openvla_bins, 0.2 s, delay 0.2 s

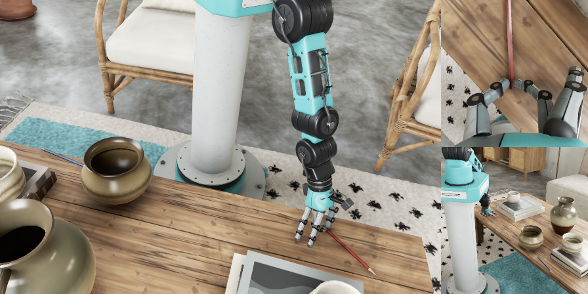R 274 211 929, 20 91 36, -78 37 -50, 5, tips 0 -16 119, 19 81 113, 0 4 118, -19 84 110. Camera 1158, 8 -73 -67

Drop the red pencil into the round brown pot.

128 128 128 128 128 128 37 128 133 127 128 128 128 128 121 127 128 128 128
